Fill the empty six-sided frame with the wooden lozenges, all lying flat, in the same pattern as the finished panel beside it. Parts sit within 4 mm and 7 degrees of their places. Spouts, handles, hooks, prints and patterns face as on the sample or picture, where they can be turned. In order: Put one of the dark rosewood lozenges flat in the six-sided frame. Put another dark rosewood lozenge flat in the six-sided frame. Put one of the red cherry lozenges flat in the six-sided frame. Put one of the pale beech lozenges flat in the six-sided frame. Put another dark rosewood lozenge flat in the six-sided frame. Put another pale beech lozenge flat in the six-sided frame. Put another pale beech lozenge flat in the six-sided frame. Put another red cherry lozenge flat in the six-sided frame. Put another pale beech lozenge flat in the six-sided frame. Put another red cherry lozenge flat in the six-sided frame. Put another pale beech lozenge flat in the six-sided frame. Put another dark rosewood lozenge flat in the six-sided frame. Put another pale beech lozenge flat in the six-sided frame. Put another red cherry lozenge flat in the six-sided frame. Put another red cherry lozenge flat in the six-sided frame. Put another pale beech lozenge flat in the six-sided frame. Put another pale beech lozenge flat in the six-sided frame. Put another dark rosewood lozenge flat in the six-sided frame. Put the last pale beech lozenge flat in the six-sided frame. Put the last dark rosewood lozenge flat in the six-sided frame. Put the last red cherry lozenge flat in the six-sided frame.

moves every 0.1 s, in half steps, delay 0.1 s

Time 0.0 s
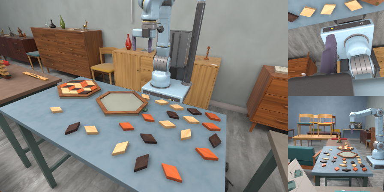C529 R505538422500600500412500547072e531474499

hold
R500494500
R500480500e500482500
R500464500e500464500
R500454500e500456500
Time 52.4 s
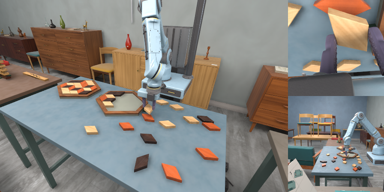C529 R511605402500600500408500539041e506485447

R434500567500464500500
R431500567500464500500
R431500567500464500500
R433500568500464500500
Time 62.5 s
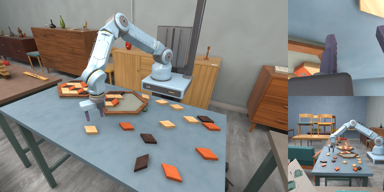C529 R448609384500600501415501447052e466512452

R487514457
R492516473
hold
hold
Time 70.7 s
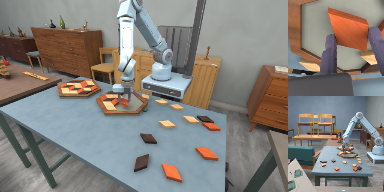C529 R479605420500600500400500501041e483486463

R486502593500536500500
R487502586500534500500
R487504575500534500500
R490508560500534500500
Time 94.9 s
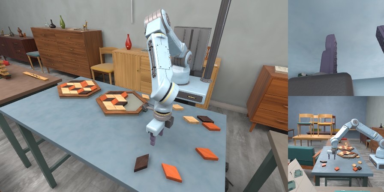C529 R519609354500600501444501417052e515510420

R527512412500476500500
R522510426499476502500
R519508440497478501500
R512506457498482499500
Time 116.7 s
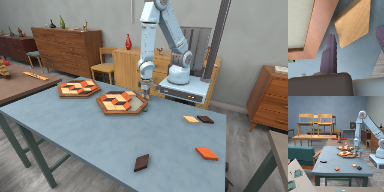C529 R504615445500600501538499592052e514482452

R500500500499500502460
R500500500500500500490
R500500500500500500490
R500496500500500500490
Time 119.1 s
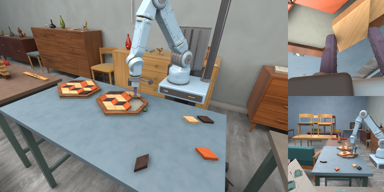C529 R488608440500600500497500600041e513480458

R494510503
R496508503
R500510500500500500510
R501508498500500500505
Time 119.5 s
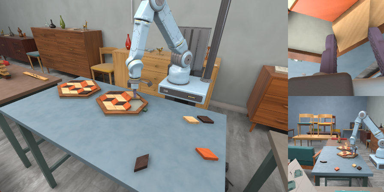C529 R488611441500600500496500600041e511482457

hold
hold
hold
hold
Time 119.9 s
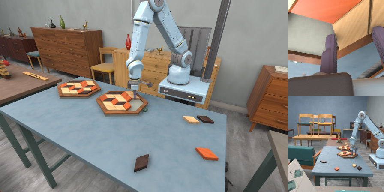C529 R488612441500600500496500600047e510483456

R501490498
R505482491500502500505
R523482483
R544486474500504500500
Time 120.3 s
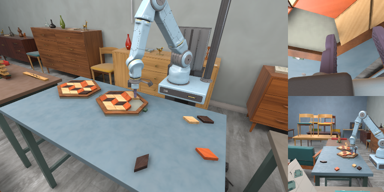C529 R489609439500600500497500600049e512482456

R568490464500504500500
R583496456500504500500
R588498452500504500500
R589500450
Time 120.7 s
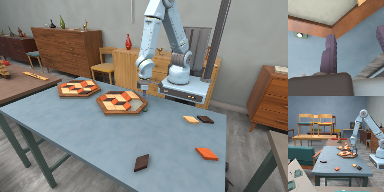C529 R504608431500600500500500600052e522479450

R588500452500502500500
R589500453500504500500
R590500451501504498500
R589500450501504498500
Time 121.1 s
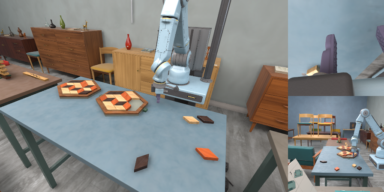C529 R524608420500600501503499600052e536478441

R590500451500504500500
R589500453
R590500451498502499500
R589500450498504499500e564506483
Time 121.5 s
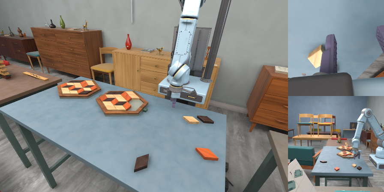C529 R544608409500600501505499600052e553478434

R589500453500504500500e566508484
R589500453500504500500e569512485
R588502452
R585504453500504500500
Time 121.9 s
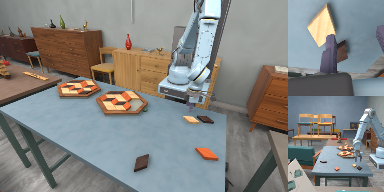C529 R564608399499600500508500600052e568480430

R575510459
R561514467500504500500
R539516478
R526514487
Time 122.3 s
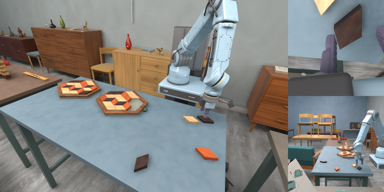C529 R579610390499600501511499599052e582485427

R510508494499500497500
hold
hold
R500500500
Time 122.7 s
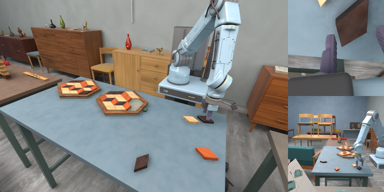C529 R581612389500600501511499599052e583487425

R500504500
R500516500
R500526500
R500520500499500502500
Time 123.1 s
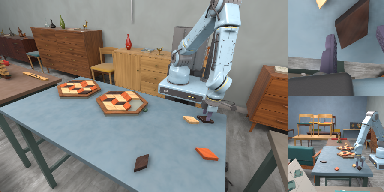C529 R581614389500600500511499599052e583488424

hold
R500500500
R498500499500500500460
R500500500500500500460
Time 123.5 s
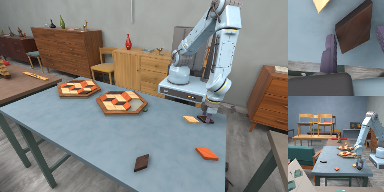C529 R581616389499600500511500599052e584489423

R500500500500500500460
R500500500500500500460
R500500500500500500490
R500500500500500500490
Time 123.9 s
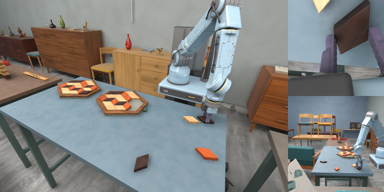C529 R581616389499600500511500599042e584489423

R500496500500500500490
R497478501500496500500
R494458503500490500500
R475454512500480500500
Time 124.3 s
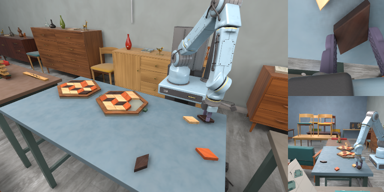C529 R581612389499600500509500600041e584488424

R454464523500472500500
R430478532500470500500
R414488542502470501500
R405496544502470501500
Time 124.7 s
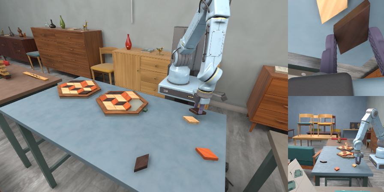C529 R569605395500600500488500599041e575481430

R405498544500468500500
R404500546500468500500
R404500546500470500500
R404500546500470500500
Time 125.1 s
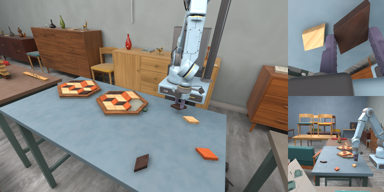C529 R547605405500600500465500594041e557478434

R404500546500470500500
R404500546502470501500
R404500546502468501500
R403500545500468500500
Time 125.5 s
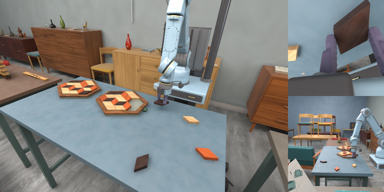C529 R526605415500600501444500583041e540477441

R404500546500470500500
R405502544499470502500
R408502543499470502500
R423504538500470500500
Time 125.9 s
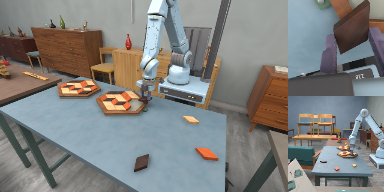C529 R505605425500600500426500567041e524478450

R437506532500470500500
R455508521502474501500
R473508512500482500500e475510516
R488506505499490502500e485506510
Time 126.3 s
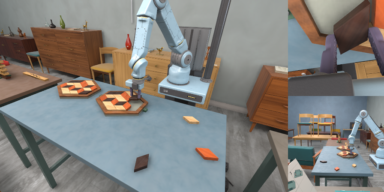C529 R493607431501600500413500550041e513480458

hold
hold
hold
R500508500
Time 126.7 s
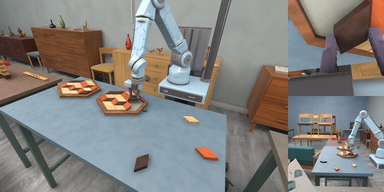C529 R492607432500600500412500547041e511481459

R500514500
R496514503
R494510506
R494510506
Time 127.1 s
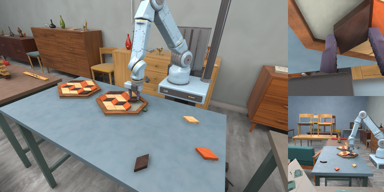C529 R491610432500600500412500547041e510483458

R499512502500500500510
R500508500500500500505
hold
hold
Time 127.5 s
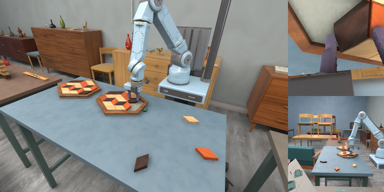C529 R491612433500600500412500547047e509484457

hold
hold
R504490497500504500500
R510482494500510500505
R527482483500520500500
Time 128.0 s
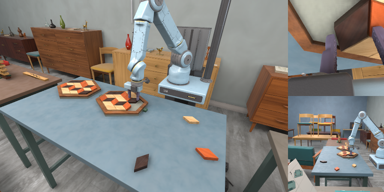C529 R491610432500600500413500549047e509483457

R545486472501530498500
R565490460500532500500
R579496452500532500500
R584500446500532500500
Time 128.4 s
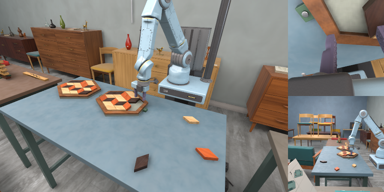C529 R503608425500600500426500567052e518480452

R584500446500532500500
R586500447500532500500
R587500445501532498500
R586500447501532498500
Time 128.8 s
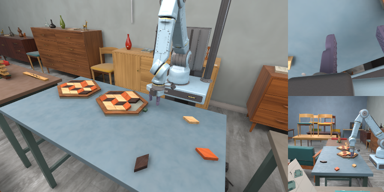C529 R522608413499600500445499583052e533479440

R587500445500532500500
R587500445498532499500
R584500446498532499500
R583502447500532500500
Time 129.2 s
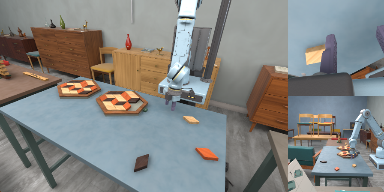C529 R541608401500600500467500594052e549480432

R583506447500532500500
R571510454500532500500
R557512463500532500500
R540516476500526500500
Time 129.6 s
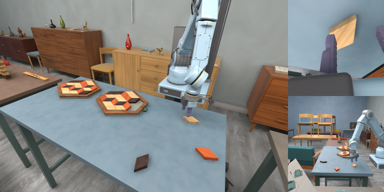C529 R558609391499600501492499600052e565484426

R524514486498520499500
R511508492498512499500
hold
hold
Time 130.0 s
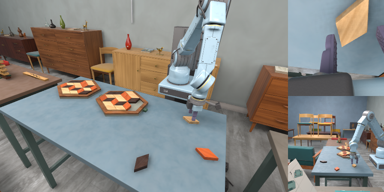C529 R562612388499600500505500600052e571487423

hold
hold
R499516502
R497530501501500498460
R498522499501500498460
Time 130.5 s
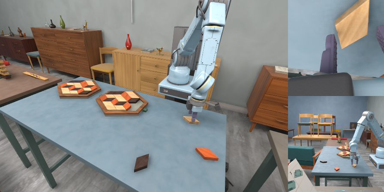C529 R562614388500600500505500600052e571487422

R500506500500500500460
R502500501500500500490
R500500500500500500490
R500500500500500500490
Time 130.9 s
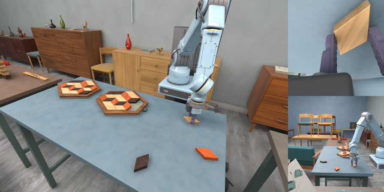C529 R562616388500600500505500600042e570489420

R500496500
R497478501
R494458503500498500500
R478454511
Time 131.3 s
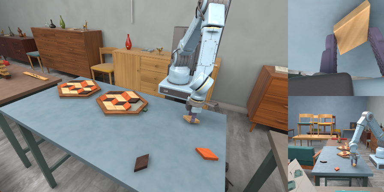C529 R562612388500600500505500600041e570488422

R456464517500498500500
R431478526500498500500
R417488535
R409494537500498500500
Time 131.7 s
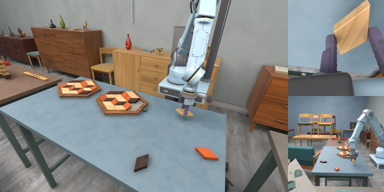C529 R550605393500600500503500600041e564482428

R409500537
R409500537502498501500
R409500537502498501500
R411500538500498500500e432500524
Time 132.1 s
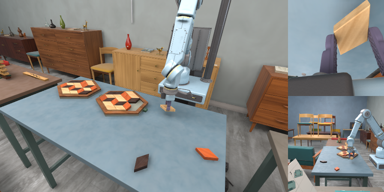C529 R530605401500600501501499600041e550480432

R408500539e431500526
R409500537500498500500e438502526
R409500537e441506525
R410502535499498502500e443506526
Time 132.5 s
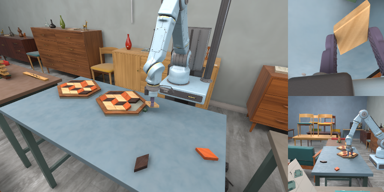C529 R510605409501600501500499600041e535481437

R415502535499498502500e445508525
R426506531502498501500e452512522
R440508527502498501500e459512516
R458508518500498500500e470510509
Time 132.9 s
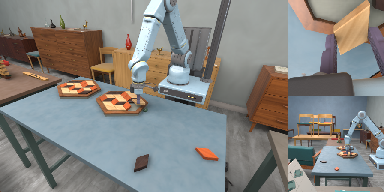C529 R492606417500600501498499600041e523483443

R474508511500498500500
hold
hold
hold
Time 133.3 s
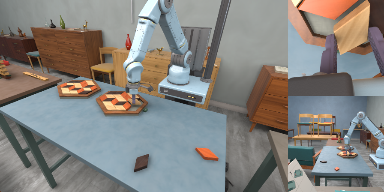C529 R487607419500600501497499600041e518484444

R500508500
R497516501
R495514502
R494510503
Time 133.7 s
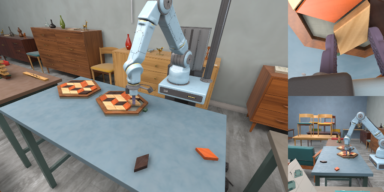C529 R487610419500600501497499600041e517486443

R496510503
R500512500500500500510
R501508498500500500505
hold
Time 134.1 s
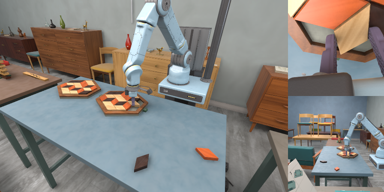C529 R486612419500600501497499600046e515487443

R500500500
hold
hold
R499490497500494500500
R501482489500488500505
